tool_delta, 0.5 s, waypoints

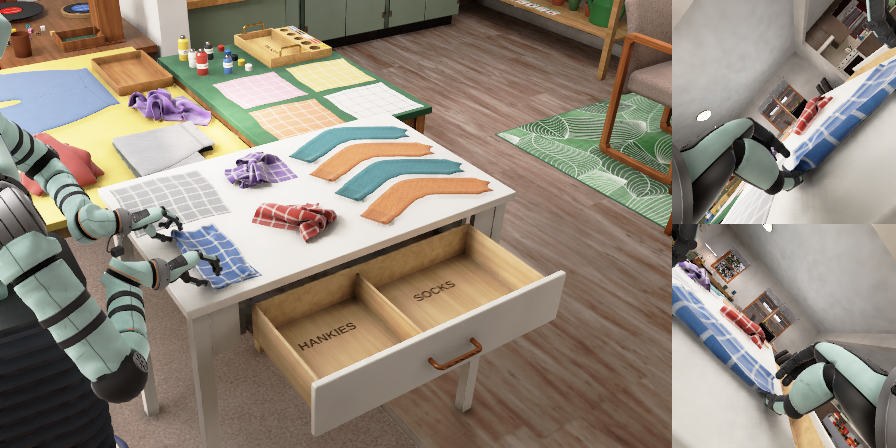R -259 975 1268, 53 78 33, 66 -62 42, 22, tips 13 22 104, 18 57 105, 4 57 105. L -367 975 1435, 52 79 33, -67 61 -42, 12, tips 13 -22 104, 13 -57 105, 5 -36 62. Base. Camera 1853, 1 55 84, 100 -2 0

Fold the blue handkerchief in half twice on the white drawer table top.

R499486471510501498499t500500500i500500500m500500500 L500514471491500501501t500501500i500500500m500500500 B500500500
